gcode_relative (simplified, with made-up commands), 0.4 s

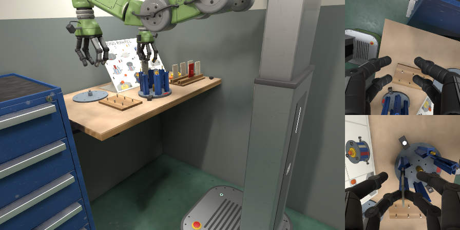R 603 -82 971, -1 1 -100, -100 0 1, 48, tips 18 -32 147, 18 32 146, -18 8 145, -18 -7 145. L 487 310 1036, -1 0 -100, 97 24 -1, 38, tips 18 27 146, 18 -27 146, -18 -26 146, -18 27 147. Base. Camera -286 790 1179, 59 -71 -40, -78 -63 -4

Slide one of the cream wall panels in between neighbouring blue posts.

T1 G91 G1 X-0.2 Y0.4 Z-47.1 A0.0 B0.0 C0.0 S47.2
T2 G91 G1 X0.0 Y0.0 Z0.0 A0.0 B0.0 C0.0 S38.2
